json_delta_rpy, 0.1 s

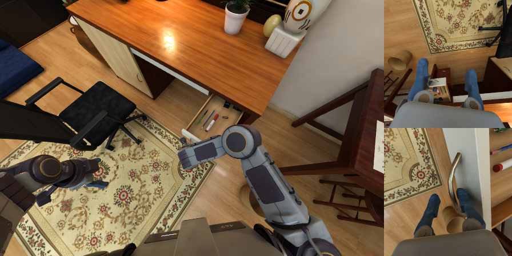R 357 -48 267, 37 -16 -92, 66 -65 38, 33. L 270 295 524, 4 -5 -100, 92 39 2, 72. Base. Camera 216 -7 974, 36 -5 -93, -12 -99 0

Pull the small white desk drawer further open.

{"right": {"position": {"x": -1.2, "y": 0.7, "z": 0.0}, "grip": 0.44}}
